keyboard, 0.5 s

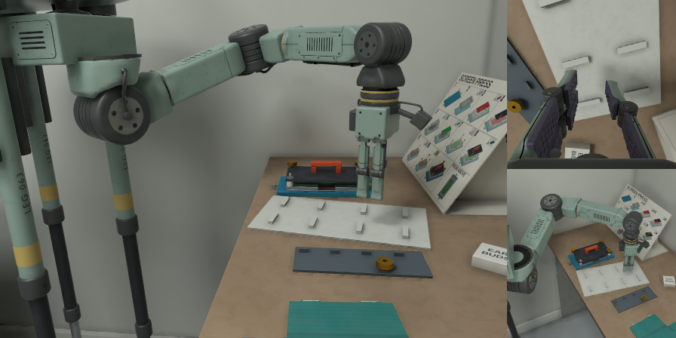R 210 254 706, 0 100 0, 56 0 83, 33. Base. Camera 339, -1 29 96, 100 4 0

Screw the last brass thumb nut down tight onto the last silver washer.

> a17 f21 s114 q37
